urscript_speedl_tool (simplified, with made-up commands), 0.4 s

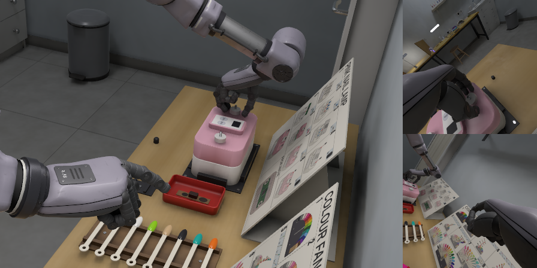R -52 467 526, 44 88 20, 79 -48 37, 0, tips 32 78 95, 26 110 122, 5 41 64, -11 37 59, -27 36 54. L 147 644 1158, 0 100 0, 88 0 -47, 34, tips 15 -22 125, 23 -71 125, 5 -71 125, -11 -40 66, -27 -38 60. Base. Camera 759, 5 53 85, 100 -10 0

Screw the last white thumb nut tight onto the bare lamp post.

right: speedl(in_tool([0.000, 0.000, 0.000, 0.00, 0.00, 0.00]), a=5)
right: rq_move(255)
right: set_thumb([0.000, 0.000, 0.000])
right: set_index([0.000, 0.000, 0.000])
right: set_middle([0.000, 0.000, 0.000])
right: set_ring([0.000, 0.000, 0.000])
right: set_little([0.000, 0.000, 0.000])
left: speedl(in_tool([0.000, 0.001, 0.000, 0.00, 0.00, 0.03]), a=5)
left: rq_move(198)
left: set_thumb([0.000, -0.017, 0.000])
left: set_index([0.001, 0.017, 0.000])
left: set_middle([0.000, 0.017, 0.000])
left: set_ring([0.000, 0.000, 0.000])
left: set_little([0.000, 0.000, 0.000])
set_base([0.000, 0.000, 0.000])
